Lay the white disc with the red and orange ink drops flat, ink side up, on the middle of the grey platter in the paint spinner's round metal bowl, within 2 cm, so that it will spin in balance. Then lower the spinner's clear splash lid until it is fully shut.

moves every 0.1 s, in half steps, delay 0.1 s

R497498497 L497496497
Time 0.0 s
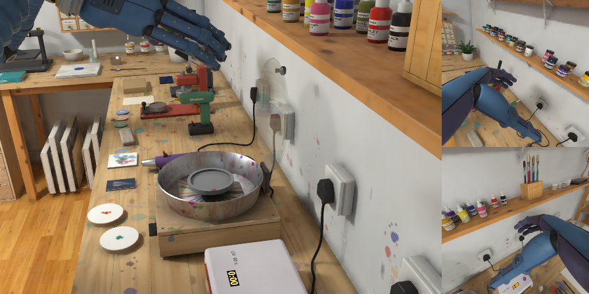C526 R484537411551563558576498435116t515473639i523611642m506611642r489611637e391574305 L425534607582554480477499403116t515527639i523389642m506389642r489389637e296584645

Ri499500500m500498500
R497496497i497500500m499475498r500488501
Ri495500500m499442479r499450491
Ri494500500m500433453r500428464
Ri495500500m501455450r502440437
Rm502483464r502473446
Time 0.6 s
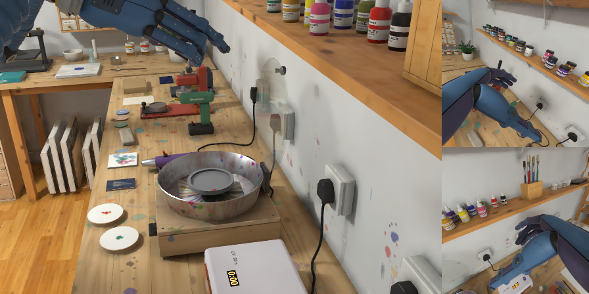C526 R484537411551563558576498435089t515473639i517611642m505542607r489545613e391573305 L425534607582554480477499403116t515527639i523389642m506389642r489389637e296584645

hold
Rm500499492r501500492
hold
R493506507500496500500m500500498
R481522520497492500500
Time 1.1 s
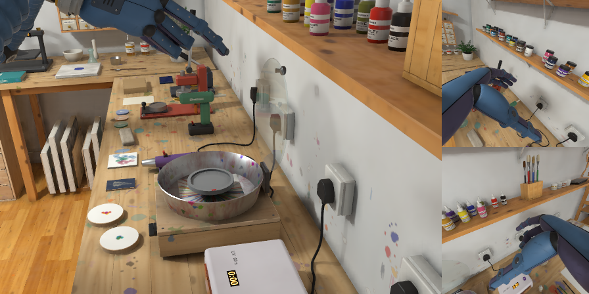C526 R484537411551563558576498436084t515473639i515611642m506534580r491531571e391574305 L425534607582554480476499403116t515527639i523389642m506389642r489389637e296584645

R468540537493486501500
R459554550491480502500
R453562558491478502500
R451566563491478502500
R450568564491478502500
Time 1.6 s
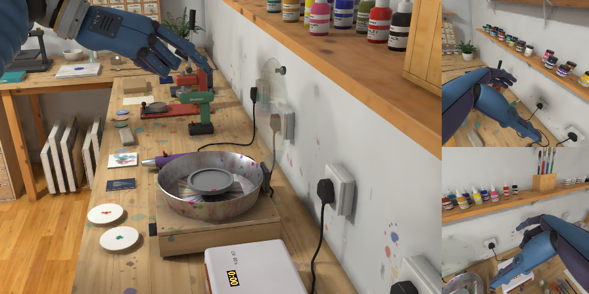C526 R474550424541568561585495448085t515473639i515611642m507534580r491531571e391579305 L425534607582554480476499403116t515527639i523389642m506389642r489389637e296584645

R450570564491476502500
R450572561490476504500
R450570561490478504500
R450570561490478501500
R453574561491478502500
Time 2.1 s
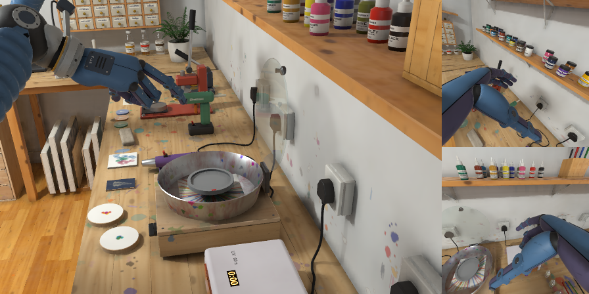C526 R461570442527574561594493467085t515473639i515611642m507534580r491531571e394586309 L425534607582554480476499403116t515527639i523389642m506389642r489389637e296584645

R454574560491478502500
R452574560491476502500
R452574560491478502500
R453576558491478502500
R454576560491478502500
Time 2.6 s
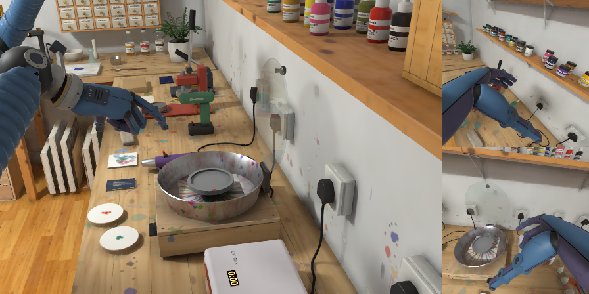C526 R448591458513580559599492488085t515473639i515611642m507534580r491531571e398595316 L425534607582554480477499403116t515527639i523389642m506389642r489389637e296584645

R456578559491480502500
R454576557491480502500
R454578557491480502500
R456580556493480501500
R456582556493480501500
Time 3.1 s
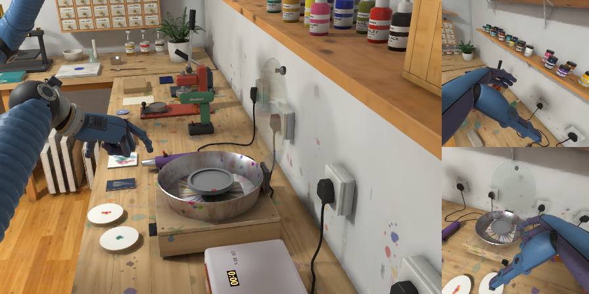C526 R436613474501585553600494507085t515473639i515611642m507534580r491531571e402605326 L425534607582554480477499403116t515527639i523389642m506389642r489389637e296584645

R457582554491480502500e515536543
R457582554491480502500e515536546
R458582552493482501500e512540546
R458586552494484503500 L497496497
R461582549494484503500
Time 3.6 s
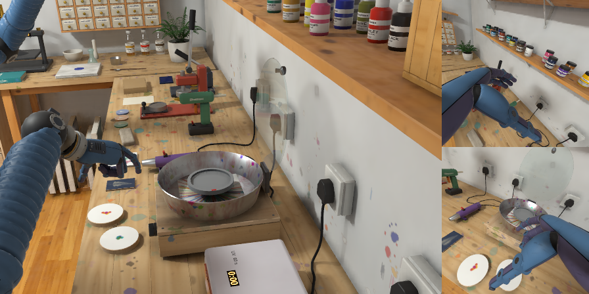C526 R424636489491588546597497525085t515473639i515611642m507534580r491531571e406615338 L425534607582554480477499403116t515527639i523389642m506389642r489389637e296585645

R464578546493484501500
R470566538494486500500
R476550527496488501500
R485528513
R493508504
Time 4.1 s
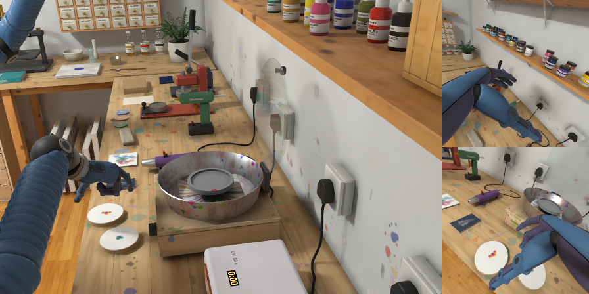C526 R416655499484591539593500537085t515473639i515611642m507534580r491531571e406623346 L425534607582554480476499403116t515527639i523389642m506389642r489389637e296585644

hold
R499496499
hold
hold
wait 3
R497494494
